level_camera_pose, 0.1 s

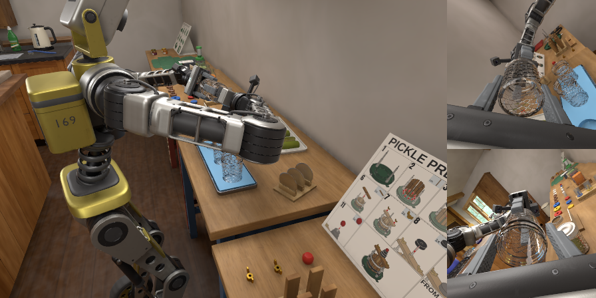R -35 319 944, -57 -2 82, 71 50 50, 77. L -60 319 979, 55 0 -84, -42 87 -27, 60. Base. Camera 1413, -2 50 87, 100 3 0
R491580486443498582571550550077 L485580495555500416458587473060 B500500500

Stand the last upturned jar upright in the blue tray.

R491580486443498582571550550071 L485580495555500416458587473050
